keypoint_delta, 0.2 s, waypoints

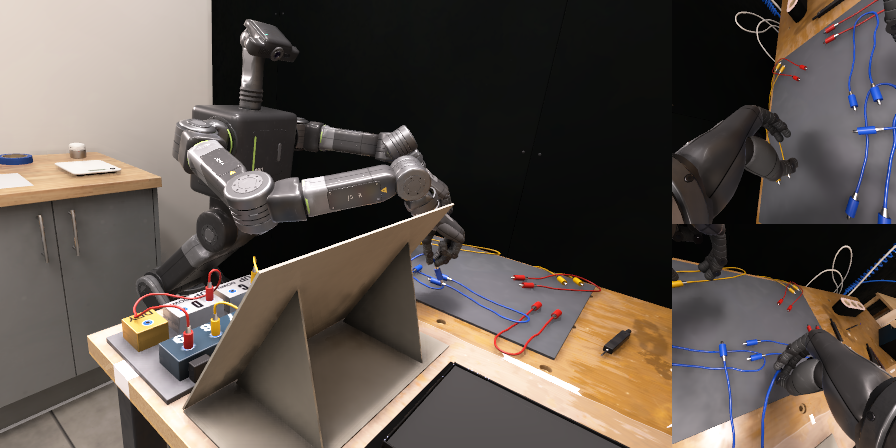R 248 338 828, -3 99 17, 98 0 17, 0, tips 15 38 125, 24 53 125, 6 51 125, -10 41 65, -21 39 59. L 278 311 1042, 4 98 20, -98 0 19, 34, tips 15 -22 125, 24 -71 126, 6 -71 125, -10 -40 66, -22 -39 60. Base. Camera 1292, 3 32 95, 100 -8 0

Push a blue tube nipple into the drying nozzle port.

R500499500t500500500i499499500l500500500 L500500500504500499495500501t500500500i500500500m500500500r500500499l501500499 B500500500
